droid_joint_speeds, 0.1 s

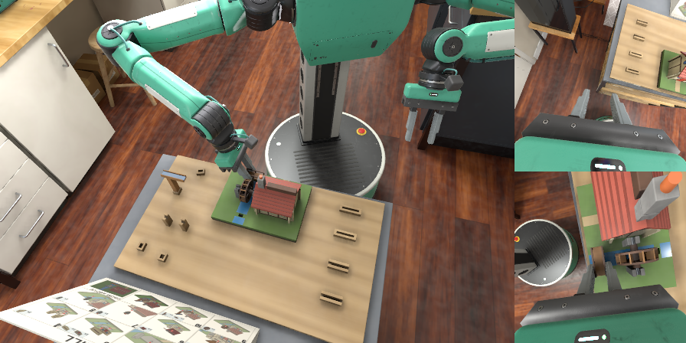R joints 58 85 -71 127 -91 63 -25, 437 -350 61, 15 32 -94, 90 -43 0, 21. L joints 95 39 -91 133 -116 81 77, 494 77 187, 50 -18 -85, -34 -94 0, 40. Torso joints 526. Camera 987 -314 848, -57 -1 -82, 11 99 -9

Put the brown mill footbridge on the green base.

[-0.03, -0.02, -0.02, -0.02, -0.03, -0.03, 0.00, 1.00, 0.00, 0.00, 0.00, 0.00, 0.00, 0.00, 0.00, 0.63, 0.000]
